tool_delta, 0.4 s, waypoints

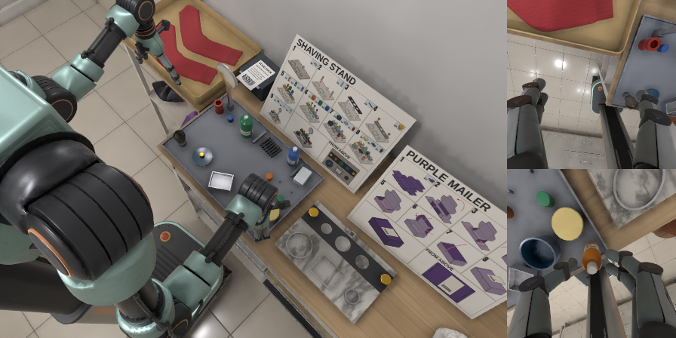R 7 950 267, 0 100 0, 24 0 -97, 40, tips 0 -29 145, 12 28 147, -12 28 147. L -293 843 723, 0 100 0, 79 0 -61, 126, tips 0 75 145, 12 -74 147, -12 -74 147. Base. Camera 1032, 0 91 41, 100 0 0

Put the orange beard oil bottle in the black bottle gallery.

R500500500500500500486t500507500i500492500m500490500 L500500500 B500500500
